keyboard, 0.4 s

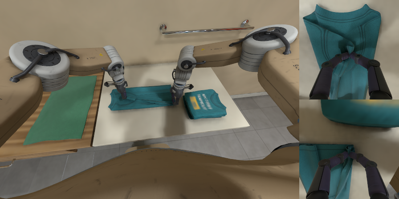R 154 550 331, 1 100 -7, 13 -7 -99, 0, tips 0 -9 144, 0 7 144. L -163 546 378, -1 100 5, -12 -5 99, 0, tips 0 10 144, 0 -6 144. Base. Head -7 57. Camera 1376, 0 84 53, 100 0 0

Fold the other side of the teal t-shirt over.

R> a1 r1 w4 thumb 0 -6 4 index 0 6 5 L> w4 thumb 0 5 3 index 0 -6 5
